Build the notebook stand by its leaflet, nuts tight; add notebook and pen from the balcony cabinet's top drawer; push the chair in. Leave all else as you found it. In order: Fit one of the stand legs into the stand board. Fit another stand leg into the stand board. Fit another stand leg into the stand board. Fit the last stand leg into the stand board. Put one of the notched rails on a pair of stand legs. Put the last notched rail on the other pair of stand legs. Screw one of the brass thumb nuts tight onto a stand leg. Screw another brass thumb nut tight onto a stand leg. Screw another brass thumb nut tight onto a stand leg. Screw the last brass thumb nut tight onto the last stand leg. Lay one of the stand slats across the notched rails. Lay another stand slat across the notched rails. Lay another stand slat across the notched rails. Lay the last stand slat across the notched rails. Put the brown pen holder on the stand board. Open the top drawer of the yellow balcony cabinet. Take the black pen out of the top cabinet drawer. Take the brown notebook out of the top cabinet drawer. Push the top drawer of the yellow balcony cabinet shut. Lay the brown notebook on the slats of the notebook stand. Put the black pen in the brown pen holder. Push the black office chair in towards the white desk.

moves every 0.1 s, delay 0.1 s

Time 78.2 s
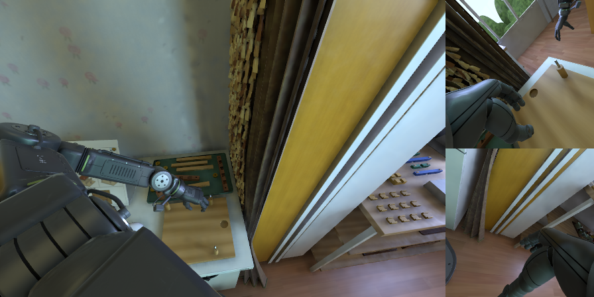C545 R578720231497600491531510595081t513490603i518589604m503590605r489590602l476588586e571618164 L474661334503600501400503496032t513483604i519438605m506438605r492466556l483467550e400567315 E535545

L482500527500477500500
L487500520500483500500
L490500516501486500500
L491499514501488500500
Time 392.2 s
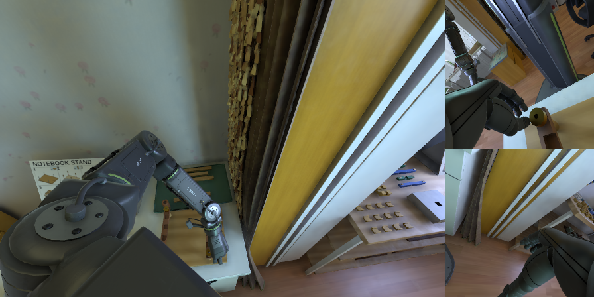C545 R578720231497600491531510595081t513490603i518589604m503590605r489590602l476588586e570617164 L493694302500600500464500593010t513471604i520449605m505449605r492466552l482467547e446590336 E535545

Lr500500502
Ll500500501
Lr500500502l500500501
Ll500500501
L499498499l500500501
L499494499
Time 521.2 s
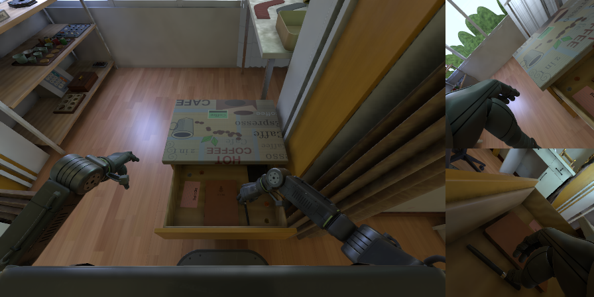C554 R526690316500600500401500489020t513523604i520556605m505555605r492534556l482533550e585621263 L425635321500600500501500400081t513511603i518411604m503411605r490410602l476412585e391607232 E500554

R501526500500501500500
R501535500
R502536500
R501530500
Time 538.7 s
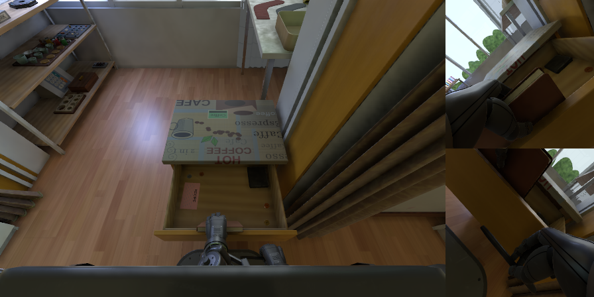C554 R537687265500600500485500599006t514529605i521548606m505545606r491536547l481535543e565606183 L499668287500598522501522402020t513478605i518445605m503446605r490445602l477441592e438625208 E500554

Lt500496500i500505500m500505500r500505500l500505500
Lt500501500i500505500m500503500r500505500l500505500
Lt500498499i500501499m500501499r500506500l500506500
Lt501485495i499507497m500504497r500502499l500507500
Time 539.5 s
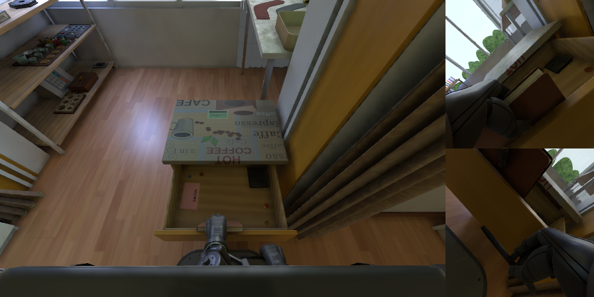C554 R537687265500600500485500599006t514529604i521549607m505545606r491536547l481535543e565606183 L499668287500598522500522402011t513474604i519451605m504451605r489451602l477452592e438625208 E500554

Ll500503499
hold
Lt503466483
hold
hold
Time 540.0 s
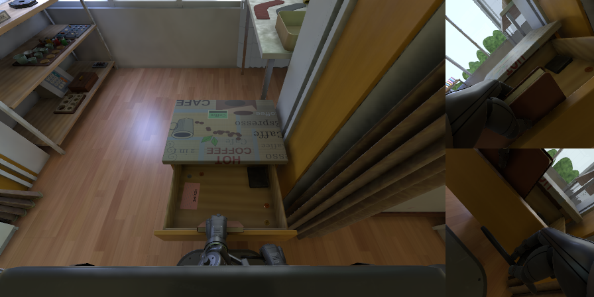C554 R537687265500600500485500599006t514529604i521549607m505545606r491536547l481535543e565606183 L499668287500598522500522402010t514475604i524452605m504451605r490451602l478453592e438625208 E500554

L500488505502500500500
L500475511505500500500i493517492l501503499
L498460522507500500500
L496451530508500500500
L493444537508500500500l499500500e505509521
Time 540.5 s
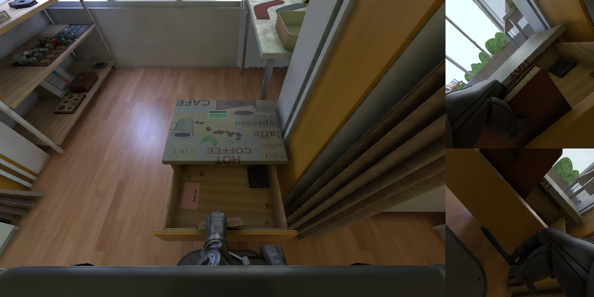C554 R537687265500600500485500599006t514529604i521549607m505545606r491536547l481535543e565606183 L499662290500597526500526403010t514473604i516450605m504452605r490453601l478455591e439625209 E500554

Ri498494498 L490442541509500500500t502469484m500509495
L484443543511500500500
L479447543513500500500t500470484i503521490
L478455537514500500500
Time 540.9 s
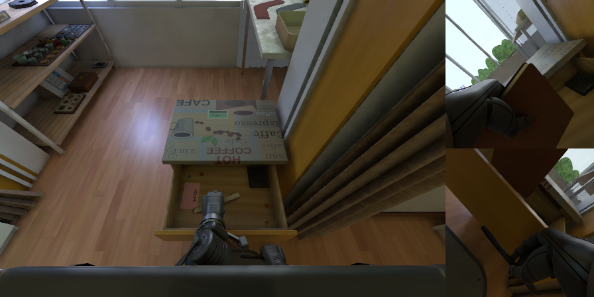C554 R537687265500600500485500599006t514529604i520549607m505545606r491536547l481535543e565606183 L496645302500594534500534406009t515472604i513449606m503452605r490455601l478455591e440628216 E500554

L479464530513500500500
L486477519509500500500
hold
hold
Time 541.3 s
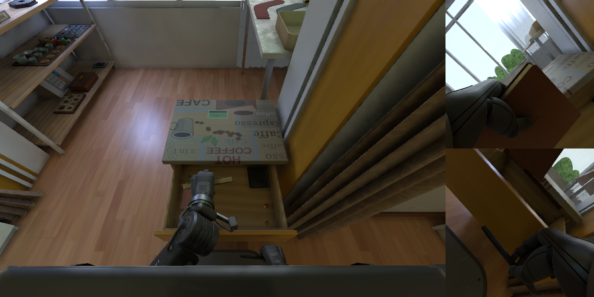C554 R537687265500600500485500599006t514529604i520549607m505545606r491536547l481535543e565606183 L489633312500589546500546411010t515473604i520450605m503451605r490453602l477454592e438630222 E500554

Lt499469485l501502500
hold
hold
R499508507496500500500e508511512
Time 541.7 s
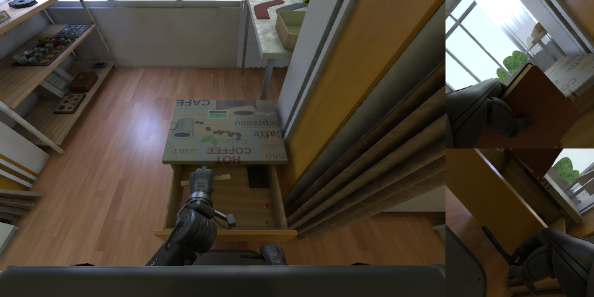C554 R537687265500600500485500599006t514529604i520549607m505545606r491536547l481535543e565606183 L489631313500588548500548412010t514473604i520450605m503452605r490453602l477454592e437630223 E500554

R499516514492500499500e515522525
R500519522491500499500t500514495e516527533
R500515525492500499500e512526533
R500509527e507522529
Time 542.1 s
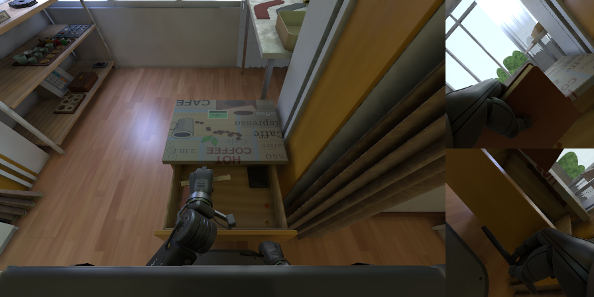C554 R537691268501600495485506599006t514529604i520549607m505545606r491536547l481535543e568610188 L489631313500588548500548412010t514473604i520450605m503452605r490453602l477454592e437630223 E500554

R500505529 Lt499468484m501508496l502502499
R500502537
R500501545
R500500552
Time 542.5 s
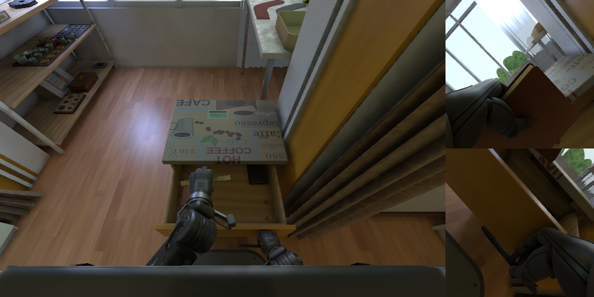C554 R537693277501600491485509598006t513529604i520549607m505546606r491536547l481535543e570617197 L489631314500588548500548412010t514473604i520450605m503452605r490453602l478454592e437630223 E500554

R500500555
R500499556
R500499557
R500499557
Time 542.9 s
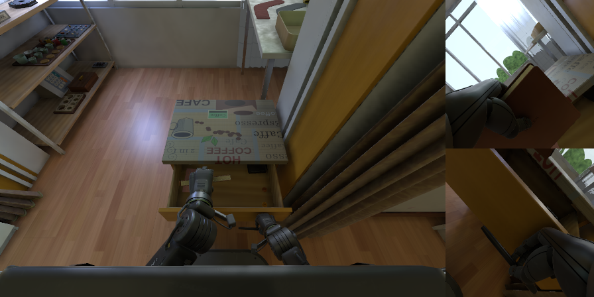C554 R537694293501600491485509598006t513529604i520549607m505546606r491536547l481535543e570624210 L489631313500588548500548412010t514473604i520450605m503452605r490453602l478454592e437630223 E500554

R500498557
R500498557
R500498557
R501498557
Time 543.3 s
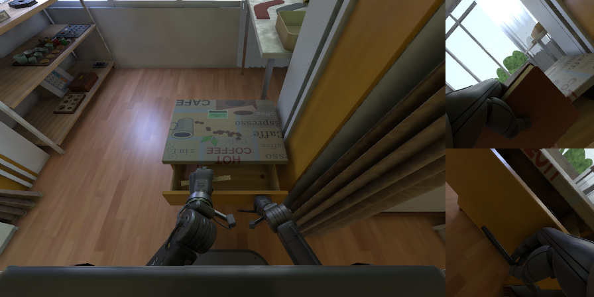C554 R537694310501600491485509598006t513529604i520549607m505546606r491536547l481535543e568629225 L489631313500588548500548412010t514473604i520450605m503452605r490453602l478454592e437630223 E500554

R501498557
R500498553e497501552
R500498548e503497550
R500498538e505496542
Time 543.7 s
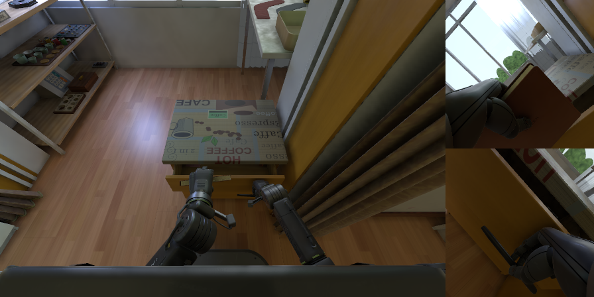C554 R537694327502600490485510598006t513529604i520549607m505546606r491536547l481535543e567631240 L489631313500588548500548412010t514473604i520450605m503452605r490453602l478454592e437630223 E500554

R500498530
R500498523
R500498520 Lt498468484i497520490l502503499
R500498519
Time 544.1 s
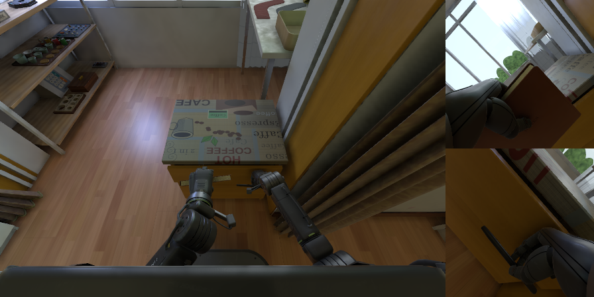C554 R537694337502600490485510598006t513529604i520549607m505546606r491536547l481535543e567630251 L489632313500588548500548412010t514473604i520450605m503452605r490453602l478454592e437630222 E500554

R500498518
R500498513 Lt499469485i501519492l501502499
R500498508
hold
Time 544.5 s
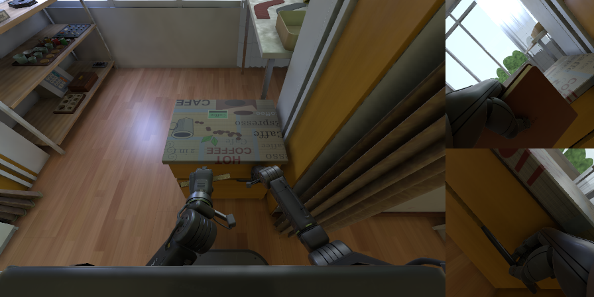C554 R537694343502600490485510598006t513529604i520549607m505546606r491536547l481535543e566629257 L489632313500588548500548412010t512473604i514450605m503451605r490453601l479455591e437630222 E500554

hold
hold
R500495491 Li503520491r500502500l500501499
R500490479
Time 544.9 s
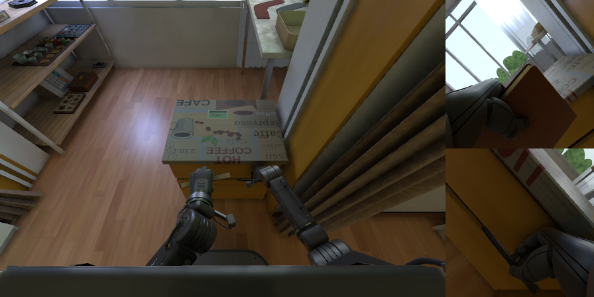C554 R537694343502600491485509598006t513529604i520549607m505546606r491536547l481535543e566629257 L489632313500588548500548412010t512473604i513450605m503451605r490453601l478456591e437630223 E500554

R500485464499499500500
R500480456502498501500 L500498499501500500500
R500472454507495502500 Lm501508497r501504498l499502499
R500465457512491504500
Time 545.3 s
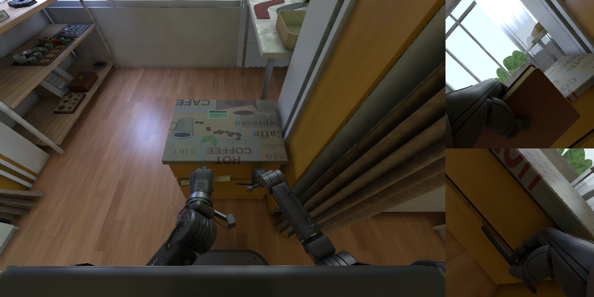C554 R537690335501600491484509598006t513529604i520549607m505546606r491536547l481535543e569630248 L489632313500588548500548412010t512474604i520451605m503452605r490452602l478454591e437630222 E500554

R501459464518487506500
R501457471521484508500
R501456477523483508500
R500456481524482509500
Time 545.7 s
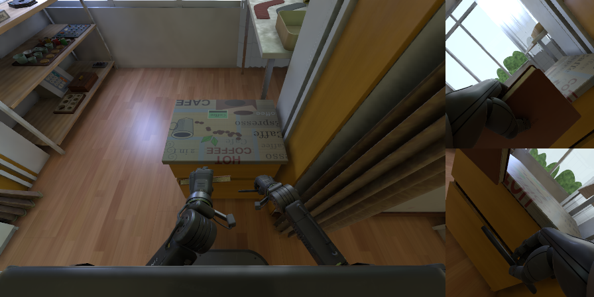C554 R537679324497600507473492596006t513529604i520549607m505546606r491536547l481535543e579627233 L489631313500588548500548412010t512474604i520451605m505452605r490452602l477454591e437630222 E500554

R500459483522484508500
R500465486519486507500
R500476490513490505500 Lt501468484m499507497r500503499l501503499
L499499499
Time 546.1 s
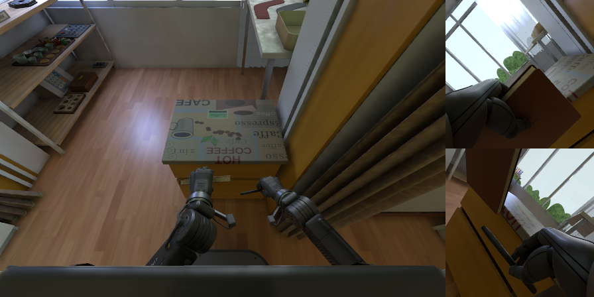C554 R537666320485595529459468585006t513529604i520549607m505546606r491536547l481535543e592620225 L489631314500588548500548412010t512474604i520451605m505452605r490452602l477454591e437630223 E500554

hold
hold
hold
hold
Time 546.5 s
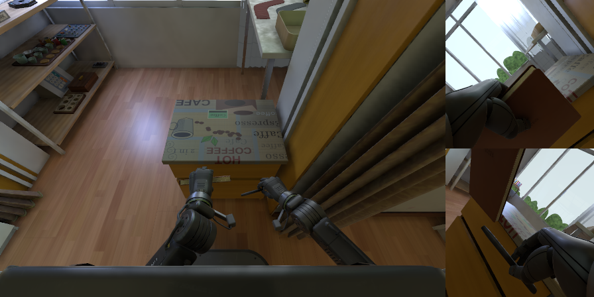C554 R537662319481592534456461581006t513529604i520549607m505546606r491536547l481535543e596617224 L489632313500588548500548412010t512474604i520451605m503452605r490452602l478454591e437630222 E500554

R499498499 L500497499
R499495499e500495500 L500494499e498496502
R500490499e500490500 L500489499t502468484m501507496r500504498l501502499e498491502
R500484500e500484500 L499484499e498484501
R500478500e500478500 L499478499e499478500
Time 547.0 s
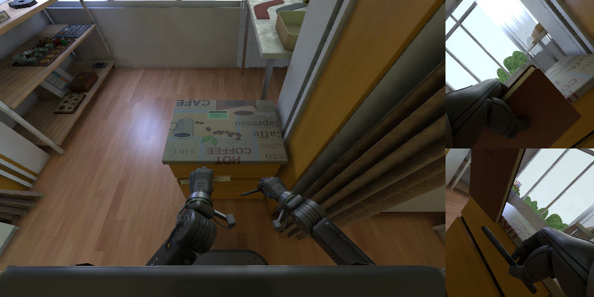C554 R537662318481592534456461581006t513529604i520549607m505546606r491536547l481535543e596617224 L489631313500588548500548412010t512474604i520451605m503452605r490452602l478454591e437630223 E500554

R500473500e500474500 L499472499e500474500
R499467499e501471500 L500466499e502472501
R499465499e501470500 L500465499t502468484m500507497l500501500e502472501
R499465499e501470500 L500465499e502472501
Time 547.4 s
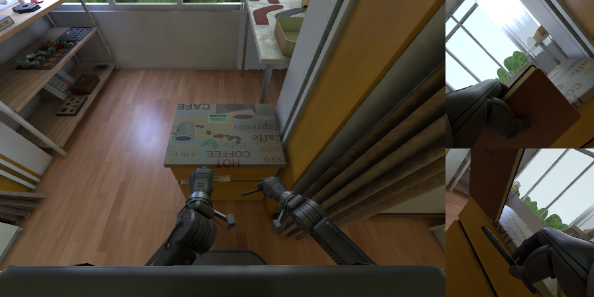C554 R537662319481592534456461581006t513529604i520549607m505546606r491536547l481535543e596617224 L489631313500588548500548412010t512474604i520451605m504452605r490452602l479453591e437630223 E500554

R500468500e501471500 L499468499e501472501
R500471500e500472500 L499470499e500472500
R500472500e500472500 L499471499e500472500
R500472499e500472500 L500472499e500472500
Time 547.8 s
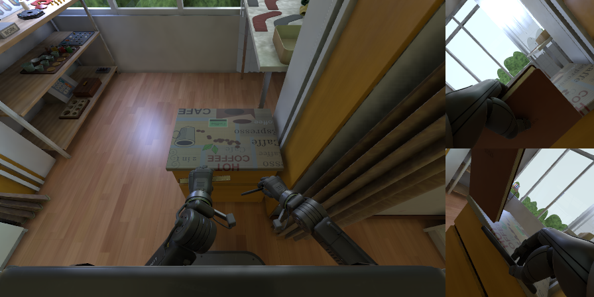C554 R537660319481592534456461581006t513529604i520549607m505546606r491536547l481535543e596617224 L489630313500588548500548412010t512474604i520451605m504451605r490452602l478453591e437630223 E500554

R500473499e500472500 L500472499t503468484i496520490l499503499e500472500
R500472499e500472500 L500471499e501472500
R499472500e500472500 L499471500e500472500
R499472500e500472500 L499471500e500472500
